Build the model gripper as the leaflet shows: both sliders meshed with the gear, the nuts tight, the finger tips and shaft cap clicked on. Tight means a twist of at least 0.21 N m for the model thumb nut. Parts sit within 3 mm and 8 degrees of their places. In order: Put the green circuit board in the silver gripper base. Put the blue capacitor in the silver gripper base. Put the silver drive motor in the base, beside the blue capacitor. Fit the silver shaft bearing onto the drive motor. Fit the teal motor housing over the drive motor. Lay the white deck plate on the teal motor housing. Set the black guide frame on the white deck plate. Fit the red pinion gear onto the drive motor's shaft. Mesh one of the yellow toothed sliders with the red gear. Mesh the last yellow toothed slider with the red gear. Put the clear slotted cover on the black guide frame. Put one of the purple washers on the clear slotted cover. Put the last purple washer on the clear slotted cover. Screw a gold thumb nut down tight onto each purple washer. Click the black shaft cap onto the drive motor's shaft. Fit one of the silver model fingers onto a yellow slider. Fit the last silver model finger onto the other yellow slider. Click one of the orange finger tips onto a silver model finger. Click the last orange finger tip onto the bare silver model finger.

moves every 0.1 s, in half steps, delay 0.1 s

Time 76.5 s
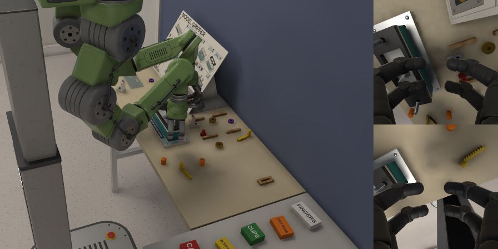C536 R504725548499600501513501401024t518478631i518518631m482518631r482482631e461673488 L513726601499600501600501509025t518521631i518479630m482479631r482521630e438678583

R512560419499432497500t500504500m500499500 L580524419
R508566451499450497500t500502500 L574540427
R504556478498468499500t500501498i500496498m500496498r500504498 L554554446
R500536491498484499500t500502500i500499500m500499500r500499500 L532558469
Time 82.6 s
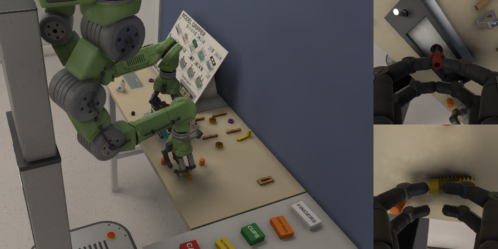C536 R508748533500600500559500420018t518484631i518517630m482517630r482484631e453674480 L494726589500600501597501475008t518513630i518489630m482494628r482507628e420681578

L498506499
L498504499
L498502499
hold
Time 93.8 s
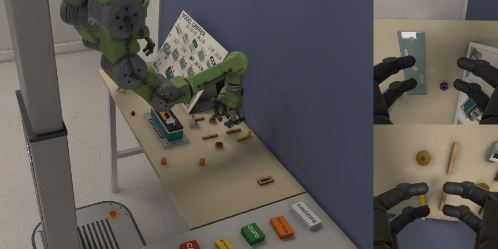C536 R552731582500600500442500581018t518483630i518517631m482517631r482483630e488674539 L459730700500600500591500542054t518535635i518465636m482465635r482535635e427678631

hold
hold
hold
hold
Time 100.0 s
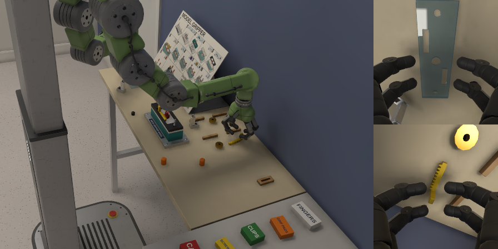C536 R565742581503600507411500546022t518481631i518519631m482519631r482481631e495673539 L452744684500600500591500542054t518535635i518465636m482465635r482535635e419682614

R501492512494406499500
R502492514494408499500
R500494513494414499500
R500494513496426498500
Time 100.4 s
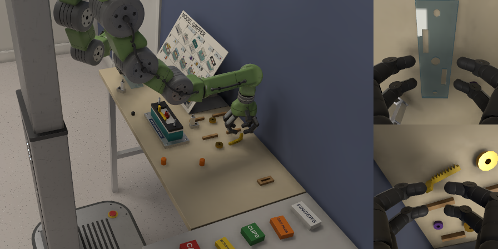C536 R566741584500600503402500480022t518481631i518519631m482519631r482481631e499669542 L452744684500600500591500542054t518535635i518465636m482465635r482535635e419682614

R499496511496440498500
R499496506496458498500
R500496504499474497500
R499498502500488500500
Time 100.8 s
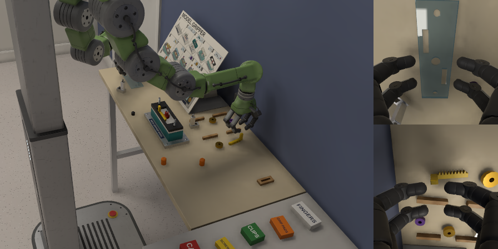C536 R566740586500600500417500444022t518481631i518519631m482519631r482481631e501667545 L452744684500600500591500542054t518535635i518465636m482465635r482535635e419682614

R498498499
hold
hold
R498508499 L499510497
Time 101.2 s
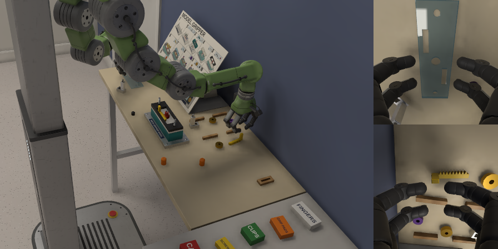C536 R566740586500600500419500442022t518481631i518519631m482519631r482481631e501667546 L452744684500600500591500542054t518535635i518465636m482465635r482535635e419682614

R498520499 L499524497
R498530499 L498534499
R499532497501500498500 L498534499
R499524497 L499526497
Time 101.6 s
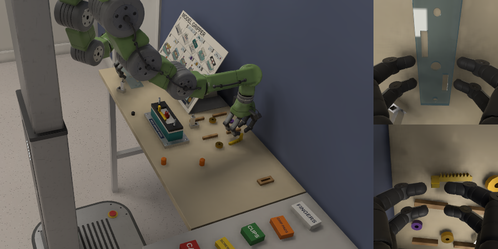C536 R566745586500600500419500442022t518481631i518519631m482519631r482481631e502667546 L452749684500600500591500542054t518535635i518465636m482465635r482535635e419683614

R499514497t500504500i500497500m500497500r500503500 L498514499
R498506499t500506500i500495500m500495500r500505500 L498506499
R498504499i500495500m500495500r500505500 L497506496
Rt500503500i500495500m500495500r500505500
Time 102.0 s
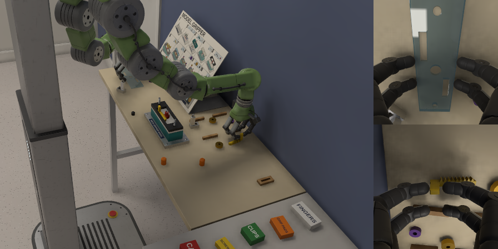C536 R566748586500600500419500442015t518486631i518516631m482516631r482484631e502667546 L452751684500600500591500542054t518535635i518465635m482464635r482535635e420683614

Rt500502500i500495500m500495500r500505500
Rt500503500
R498498499t500500499i500498499m500499499r500502499
Rt500502497i500495496m500497497r500503497 Lm500500501
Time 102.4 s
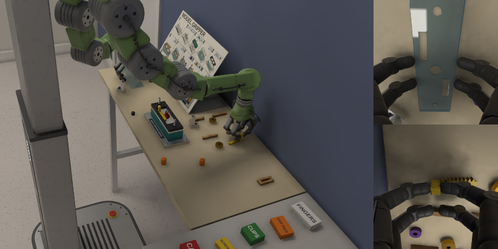C536 R566748586500600500419501442009t518488631i518513631m482511631r482489631e502667546 L452751684500600500591500542054t518535635i518465635m482464635r482535635e419683614

R498496499500502500500i500494496m500496497r500504497 Lt500501501
R491484500500506500500t500504498i500493497m500495498r500505498
R479468501500516500500
R445458500500542500500t500504499 Lr500501501
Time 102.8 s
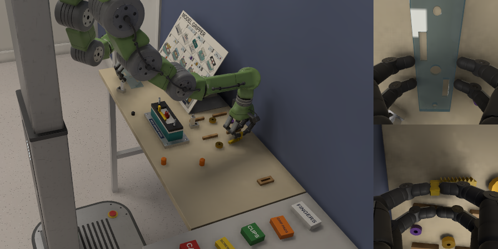C536 R565746586500600501417501444008t518487630i518511630m482507628r482493628e501668546 L452751684500600500591500542054t518535635i518465635m482464635r482535635e419683614

R411454502500568500500
R390456503499588502500
R387458504501600503500
R390462503500604504500 Lm500500501
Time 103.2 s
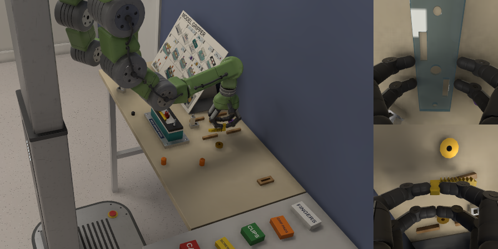C536 R547737587502600501400502492008t518488630i518511631m482507628r482494628e487674540 L452751684500600500591500542054t518535635i518465635m482465635r482536635e419683614

R390464503500606504500
R389464505500604504500 Lt501501500
R387466504500602504500
R395476503498586504500
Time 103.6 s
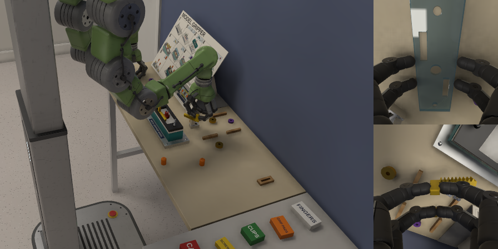C536 R524729588501600502422500563008t518488630i518511631m482507628r482494628e472678533 L452751684500600500591500542054t519536635i518465635m482465635r482536635e420683614

R411492502498566504500 Li500499501
R442510501499544502500 Lm500499501
R471520502501526503500
R488516501
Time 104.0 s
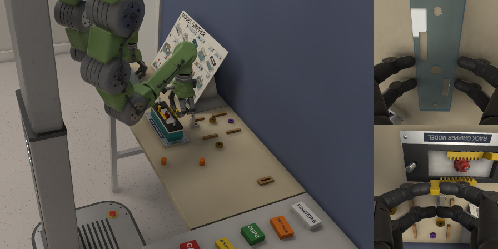C536 R508728588501600501455500589008t518488630i518511631m482507628r482494628e464680526 L452751684500600500591500542055t519536635i518465635m482465635r482536635e420683614

Lt499500501
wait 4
R500500500
hold
Li500499500
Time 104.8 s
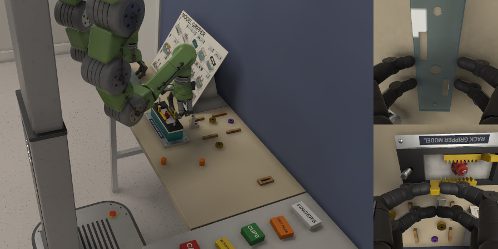C536 R508730588500600501457499590008t518488630i518511631m482507628r482494628e464681526 L452751684500600500591500542055t518536636i518465635m482464635r482536635e420683614

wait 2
R496500503
R493502506
R493504506
R496504503
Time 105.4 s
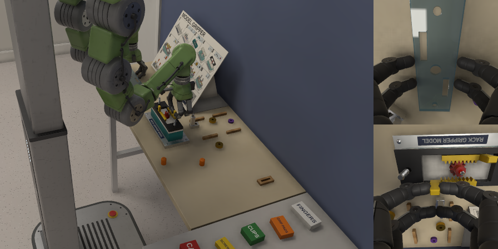C536 R507730589500600501457499590008t518488630i518511631m482507628r482494628e464681526 L452751684500600500591500542055t518535636i518464635m482464635r482536635e420683614

R498504499
R498506499
R500506500
R500506500 Lr500501500
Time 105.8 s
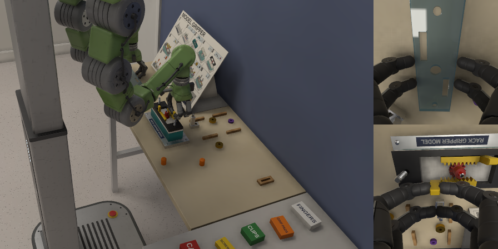C536 R507732589500600501457499590008t518488630i518511631m482507628r482494628e464681526 L452751684500600500591500542055t518535636i518464635m482464635r482536636e420683614

R500506500 Lt500501500
R498506499
R498504499
Lr500500499
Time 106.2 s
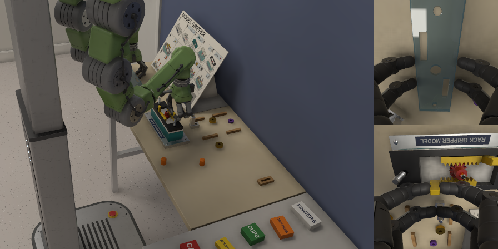C536 R507733589500600501457499590008t518488630i518511631m482507628r482494628e464682526 L452751684500600500591500542055t518536635i518464635m482465635r482536635e420683614

Lt501500500r500499500
Lt501500500
Lt500498498i500503497m500502497r500497496
L496506498t499495496i500505496m500505496r500495496
Li500503498r500500501
L498502499t500498501i500504500m500504500r500496500
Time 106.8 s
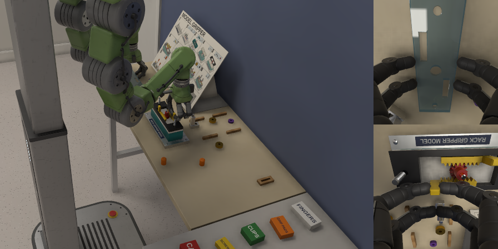C536 R507733589500600501457499590008t518488630i518511631m482507628r482494628e463682526 L452752684500600500591500542052t518534633i518466633m482466633r482534632e420683614

Lt500497502i500507500m500506500r500493499
Lr500493499
Lm500506500
Li500506499r500495500
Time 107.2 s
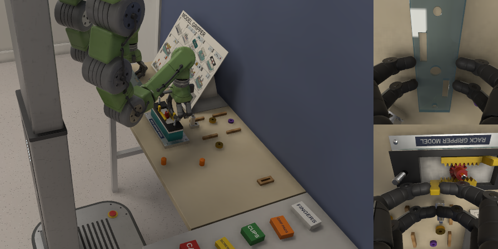C536 R507733589500600501457499590008t518488630i518511631m482507628r482494628e463682526 L452751684500600500591499542051t518533634i518467633m482467633r482533633e420683614

hold
L496506498
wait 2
R499502502 L498488499
R499506502t500503498i500495497 L500466496
R498506499t500501500i500498500m500499500r500501500 L508430488t500497499r500494498
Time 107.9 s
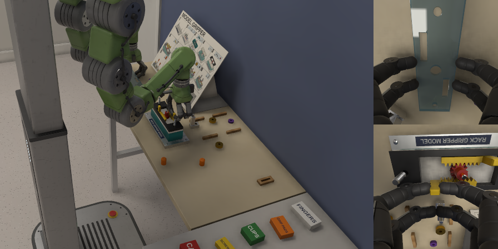C536 R507733589500600501457499590008t518488630i518511631m482507628r482494628e464682526 L452751684500600500591500542048t518533635i518468633m482468633r482532634e420683614

Rt500499500i500501500m500501500r500499500 L521402474t500496499i500505499m500505499r500493498
Rt500499500 L541400451t500495498i500507498m500507498r500492497
Rt500498500i500502500m500502500r500498500 L560414429i500508498m500508498r500491497
Rt500497500i500502500m500503500r500497500 L575438411t500494498i499509498m499509498
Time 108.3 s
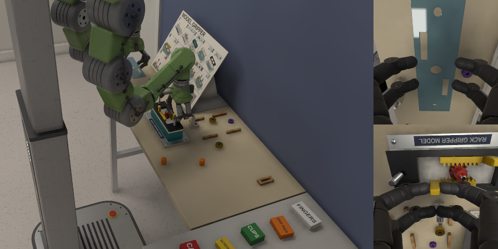C536 R507734589500600501457499590011t518486631i518513631m482508628r482493629e463682526 L456734679500600501591499542048t518533634i518468634m482468634r482532633e419681612

Rt500495500i500506500m500507501r500492501 L583460404t500493498i499510497m499510497r499489497
R500500500t500497500i500505500m500508501r500492501 L584476398i499511497m499511497
R500498500m500506502 L578482391t500492497i499512496m499512496r499487496
R498486499m500504501r500496501 L566486383t500491497i499513496m499513496
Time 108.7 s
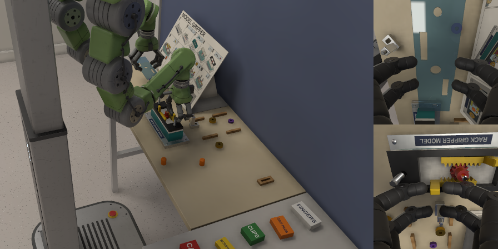C536 R507734589500600501457499590020t518482631i518517631m482514629r482486629e463682526 L473724660500600501591500542048t518533634i518468634m482468634r482532633e417680609

R500470496m500502501 L554486377
R517450492501498498500 L539486370
R540442486500496500500t500498500i500501500m500503501r500497501 L525484368
R572462479500492500500i500502499m500503500 L510486366
